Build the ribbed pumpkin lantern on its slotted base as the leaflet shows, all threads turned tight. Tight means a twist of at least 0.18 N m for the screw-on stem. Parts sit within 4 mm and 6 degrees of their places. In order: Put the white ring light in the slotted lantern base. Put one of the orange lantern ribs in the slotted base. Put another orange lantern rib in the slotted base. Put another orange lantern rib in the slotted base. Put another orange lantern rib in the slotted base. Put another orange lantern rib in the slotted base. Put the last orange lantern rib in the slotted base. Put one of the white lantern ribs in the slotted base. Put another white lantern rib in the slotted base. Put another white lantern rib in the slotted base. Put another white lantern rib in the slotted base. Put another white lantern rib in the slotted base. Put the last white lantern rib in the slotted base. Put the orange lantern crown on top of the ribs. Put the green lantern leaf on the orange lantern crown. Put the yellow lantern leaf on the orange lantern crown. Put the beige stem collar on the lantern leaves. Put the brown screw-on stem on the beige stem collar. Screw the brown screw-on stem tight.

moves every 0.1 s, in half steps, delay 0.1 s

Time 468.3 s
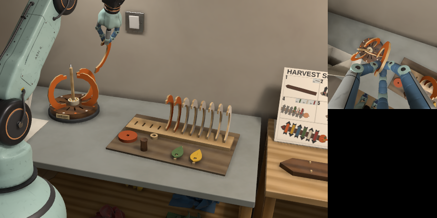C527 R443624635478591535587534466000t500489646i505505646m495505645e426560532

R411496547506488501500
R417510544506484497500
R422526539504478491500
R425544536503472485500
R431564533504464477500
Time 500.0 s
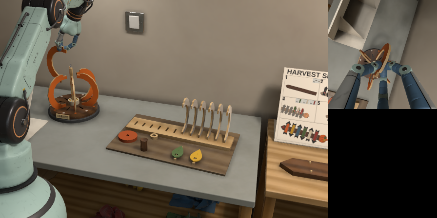C527 R397639643458590513535503593001t500491646i505506645m495506644e412574548

R485572509500484488500
R493558505498488490500
R496544503499492492500
R496534503499496496500
R498522500
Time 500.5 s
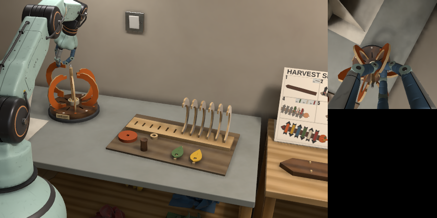C527 R394656645466594507524501597001t500491646i505506645m495506644e409585554

R500512500
R502506500
R502506500
hold
R500502500
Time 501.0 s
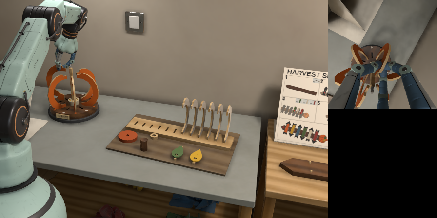C527 R394659645466594507523501597001t500491646i505506645m495506644e408586555

hold
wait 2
R502502502500498500500
R506506501
R504508501500498500500
R502506500
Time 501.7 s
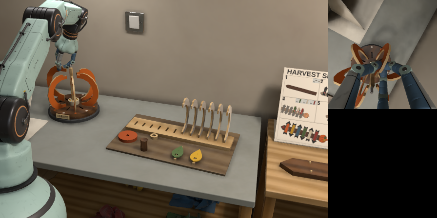C527 R395660645466594507523501597001t500491646i505506645m495506644e409587555

hold
R500500500
hold
hold
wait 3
R500510500
